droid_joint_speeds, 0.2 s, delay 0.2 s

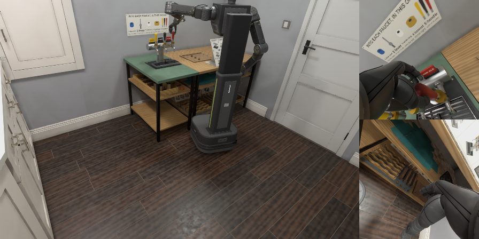R joints -39 13 -1 82 -1 -11 1, 164 -299 660, -7 -18 -98, 99 13 -10, 81, tips 13 -10 103, 18 89 104, 3 90 105, -11 90 102, -24 88 86. L joints 97 59 -112 100 52 -66 86, 576 343 1081, 0 0 -100, -85 -52 0, 37, tips 12 -14 104, 20 -64 105, 5 -64 105, -8 -33 56, -18 -33 50. Torso joints 868. Base. Camera -1683 953 1515, 80 -26 -55, -28 -96 5

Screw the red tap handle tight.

[0.00, 0.00, 0.00, 0.00, 0.00, 0.00, 0.00, 0.00, 0.000, 0.000, 0.000, 0.000, 0.000, 0.000, 0.000, 0.000, 0.000, 0.000, 0.000, 0.000, 0.000, 0.000, 0.000, 0.00, -0.01, 0.00, -0.01, 0.00, 0.00, 0.00, 0.53, 0.000, 0.000, 0.000, 0.000, 0.000, 0.000, 0.000, 0.000, 0.000, 0.000, 0.000, 0.000, 0.000, 0.000, 0.000, 0.000, 0.000, 0.000, 0.00]
